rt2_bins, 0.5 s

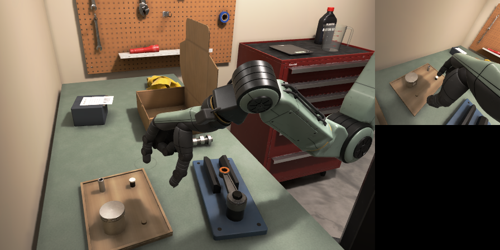R 710 24 135, 33 6 -94, 50 -86 12, 47, tips 20 10 149, 20 100 150, 8 53 89, -13 48 79. Base. Camera 778 497 490, -23 -85 -47, -97 25 1

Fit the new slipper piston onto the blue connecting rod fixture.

0 188 141 119 148 132 59 153 128 128 128 128 128 128 128 128 129 128 128 128 128 128 128
